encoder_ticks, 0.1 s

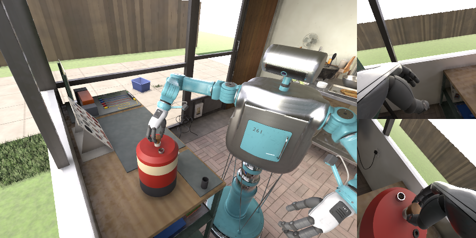R joints 88 87 -69 117 74 -73 39, 451 -424 320, -1 1 -100, 99 -12 -1, 25, tips 15 27 124, 21 67 125, 3 67 125. L joints 73 35 -43 96 70 -75 49, 563 103 358, -9 -54 -84, -98 18 0, 50, tips 15 -14 124, 21 -79 125, 4 -79 126. Torso joints 350. Base. Camera 949 -44 832, -73 -41 -55, -51 86 5
3050,3036,1261,3377,2885,1219,2488,25,15,27,124,21,67,125,3,67,125,2873,2443,1556,3138,2847,1194,2602,50,15,-14,124,21,-79,125,4,-79,126,350,0,0,2048

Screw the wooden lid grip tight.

3068,2959,1240,3413,2738,1012,2862,10,18,51,115,20,50,119,4,59,122,2871,2442,1554,3138,2846,1196,2601,50,15,-14,124,21,-80,126,4,-79,125,351,0,0,2048
